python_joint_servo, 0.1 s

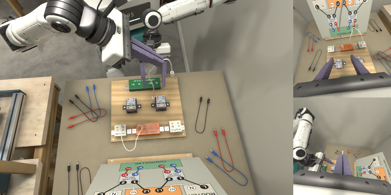R joints 128 27 -84 66 -48 81 -21, 503 -15 494, 20 68 -71, 96 -28 0, 2. L joints 121 23 -95 119 -95 76 -98, 442 2 234, 53 -16 -84, -29 -96 0, 70. Torso joints 305. Base. Camera 780 -145 930, -38 13 -91, 36 93 -2
right.servo_j([2.227, 0.467, -1.462, 1.153, -0.833, 1.422, -0.363])
right.gripper.move(0.002)
left.servo_j([2.107, 0.394, -1.665, 2.071, -1.659, 1.333, -1.704])
left.gripper.move(0.070)
torso.move(0.305)
base.move(0.000, 0.000, 0.000)

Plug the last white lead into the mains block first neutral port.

right.gripper.move(0.000)
